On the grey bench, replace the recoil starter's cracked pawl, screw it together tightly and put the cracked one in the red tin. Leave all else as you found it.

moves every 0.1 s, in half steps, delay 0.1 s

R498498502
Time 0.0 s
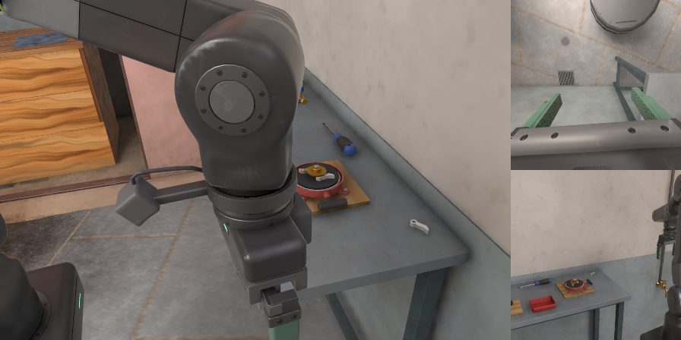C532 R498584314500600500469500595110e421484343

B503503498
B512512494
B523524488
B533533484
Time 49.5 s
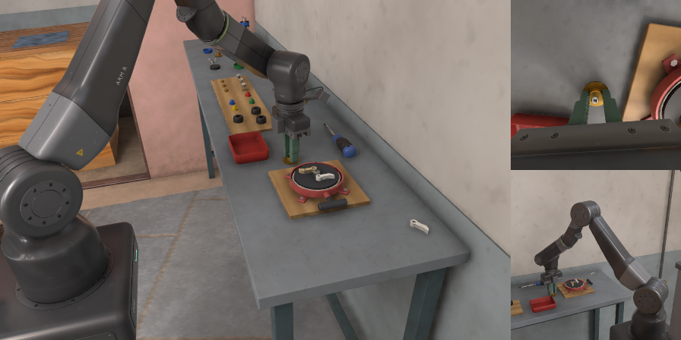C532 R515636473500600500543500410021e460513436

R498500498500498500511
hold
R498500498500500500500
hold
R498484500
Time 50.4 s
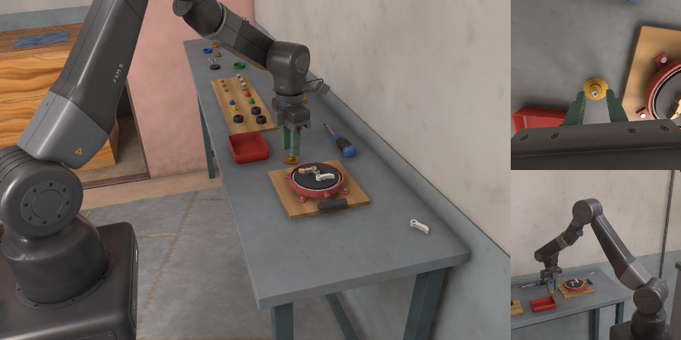C532 R515629472500600500541500409032e458509433

R518468406500530500500
R521494392500528500500
R518502399500524500500
R512504425500518500500
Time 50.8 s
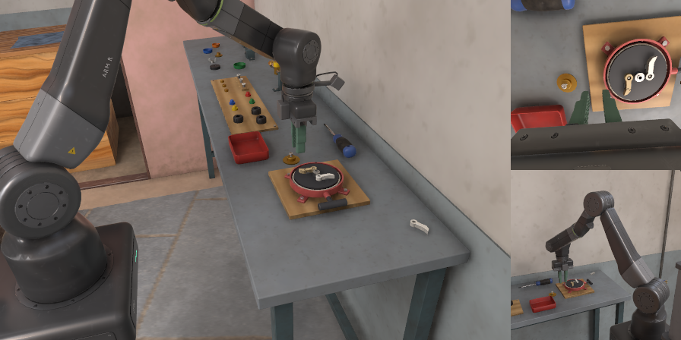C532 R519621454500600500520500402020e457502421

R505510456498512500500
R502510480
hold
hold
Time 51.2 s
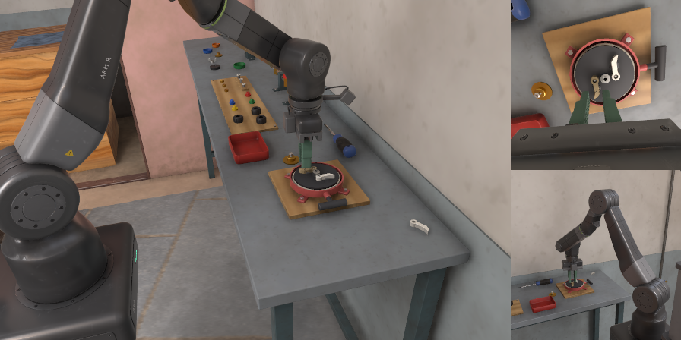C532 R521623443500600500511500401020e459501417

R498498498
hold
R498504498
R498514498502500500500
R500518498
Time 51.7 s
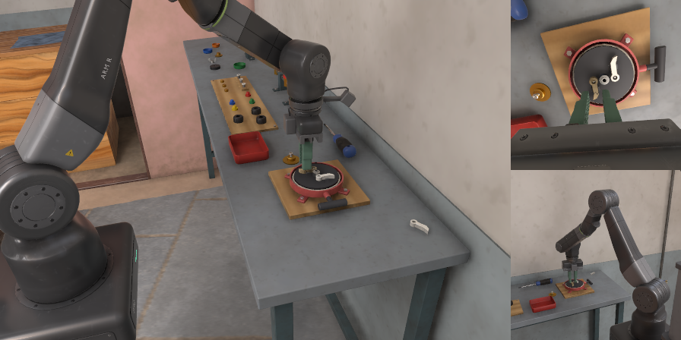C532 R521624443500600500511500401020e460501417

R500516498
R498508500
R498502500
hold
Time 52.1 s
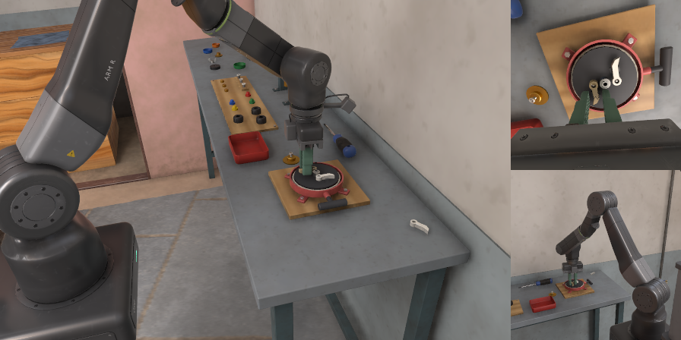C532 R522627443500600500511500401020e461503418

R498498498500500498487
hold
R498498498500500500500
hold
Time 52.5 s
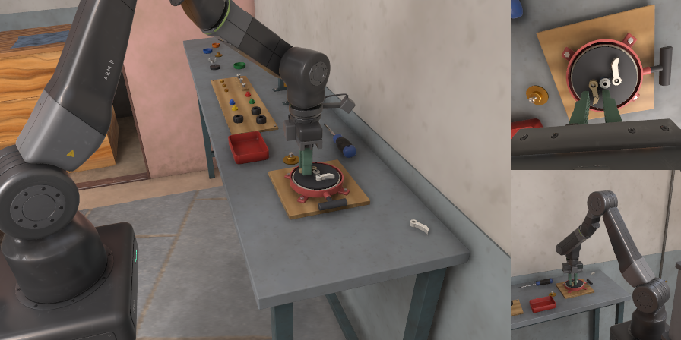C532 R522627443500600500511500401010e461502418

hold
hold
R498500498500500500497
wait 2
R498486498500502500500
R496472501500506500500
R484468515500518500500
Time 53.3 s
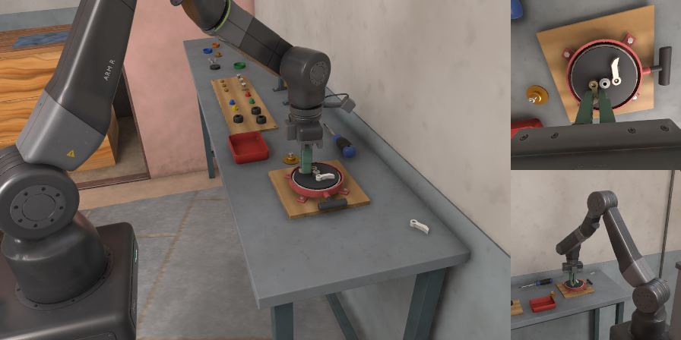C532 R522626443500600500510500401008e461502417

R470474534500532500500
R451486557500540500500
R437500574500546500500
R431506583500550500500
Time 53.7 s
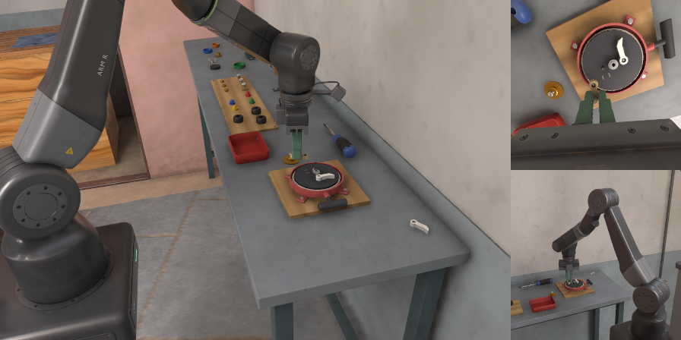C532 R515621451500600500489500401008e455499419

R429506583500550500500
R429504583500550500500
R431504581502550500500
R437504572502546500500
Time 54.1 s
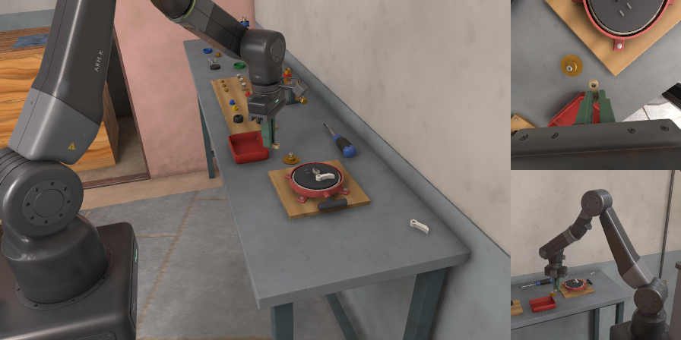C532 R500622470500600499452500412008e447500428

R446506560500538500500
R465514537500524500500
R484522517502510500500
R495516503502504500500
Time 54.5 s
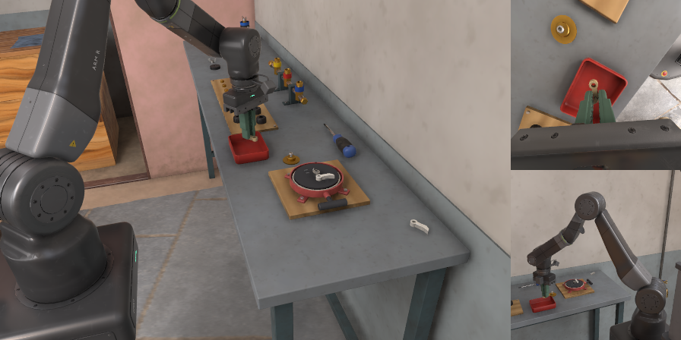C532 R488624483500600499430500429008e441502435

hold
hold
R498512498
R498526498
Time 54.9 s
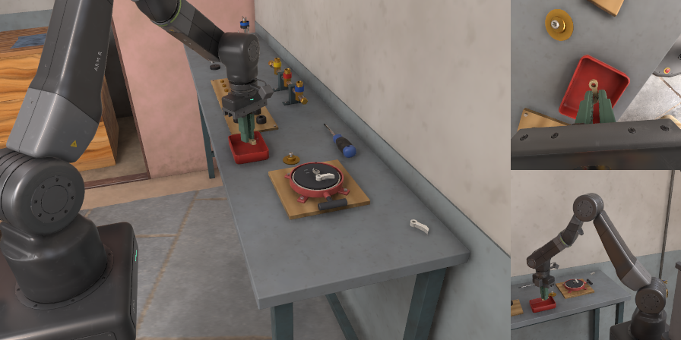C532 R488627484500600500429500430008e442504437

R500530498
R500524498
R498518498
R498514498500500500513
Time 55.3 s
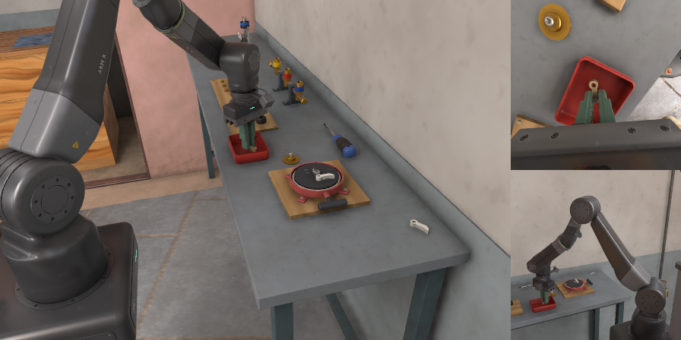C532 R488633484500600500429500430008e443506439

hold
R498500498
hold
hold
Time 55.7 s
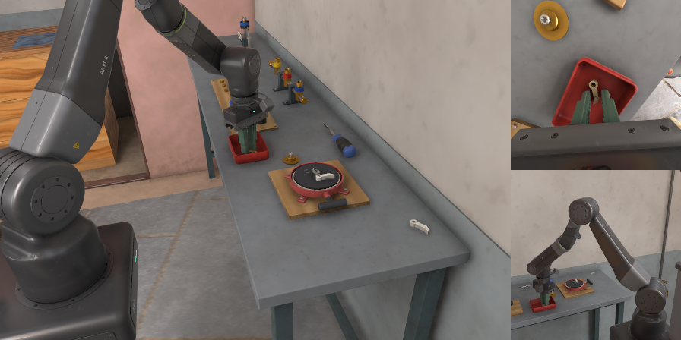C532 R488635484500600500429500430022e444507440

hold
R498474498
R503452495
R521442478
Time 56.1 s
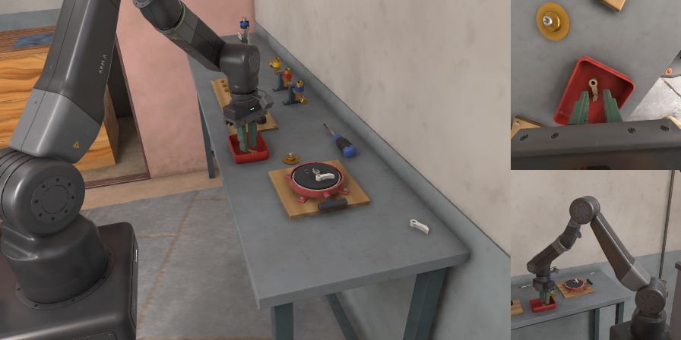C532 R488631484500600500429500430021e443506439

R542448456500502498500
R563468436501502494500
R577488421501502494500
R584498416501504494500
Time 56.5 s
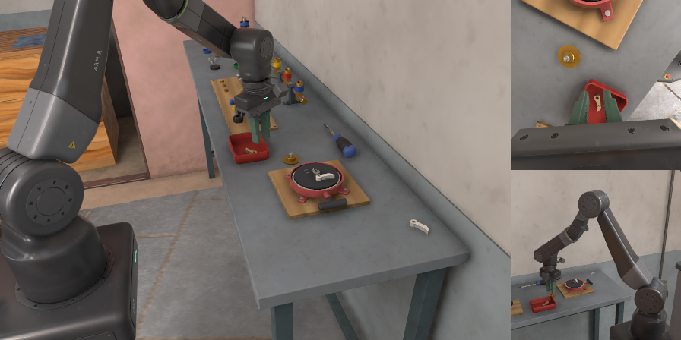C532 R499623473503600501428502431021e445501430

R584500414502504492500
R584498416502502492500
R584498416502502492500
R584498416502504492500
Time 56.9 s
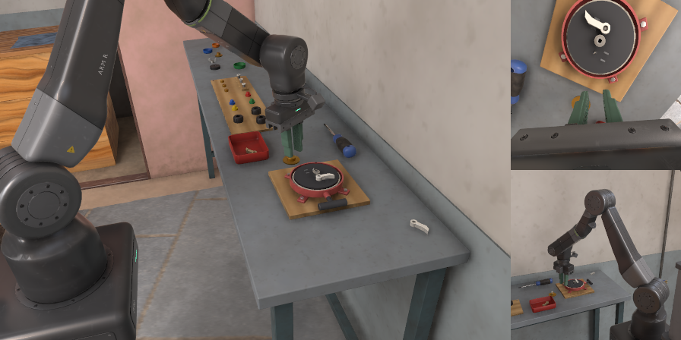C532 R521623452508600502426507433021e456501420

R584498414501504494500
R582498414501504494500
R582498415502504492500
R582498415500502492500
